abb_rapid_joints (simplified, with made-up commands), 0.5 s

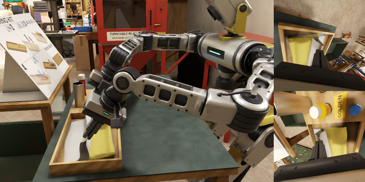R joints 94 6 -94 67 -115 71 -19, 622 11 97, 56 2 -83, -83 9 -55, 2. L joints 78 39 -68 76 -109 67 -65, 644 208 97, 52 -23 -82, 83 -9 55, 2. Torso joints 305. Base. Camera 649 778 453, -24 -90 -37, -96 26 -1
T_ROB_R: MoveAbsJ [93.9,6.2,-93.9,66.8,-114.9,71.5,-19.1], v10, fine, tool0;
T_ROB_R: g_MoveTo 2.2;
T_ROB_L: MoveAbsJ [77.7,39.1,-67.5,75.6,-108.7,67.2,-65.4], v10, fine, tool0;
T_ROB_L: g_MoveTo 2.2;
Set_torso [305.1];
Set_base [0.0,0.0,0.0];

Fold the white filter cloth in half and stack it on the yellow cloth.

T_ROB_R: MoveAbsJ [91.9,7.9,-94.9,73.2,-115.7,72.3,-14.4], v80, fine, tool0;
T_ROB_R: g_MoveTo 0.0;
T_ROB_L: MoveAbsJ [74.4,43.2,-68.1,82.3,-109.0,66.9,-62.3], v80, fine, tool0;
T_ROB_L: g_MoveTo 0.0;
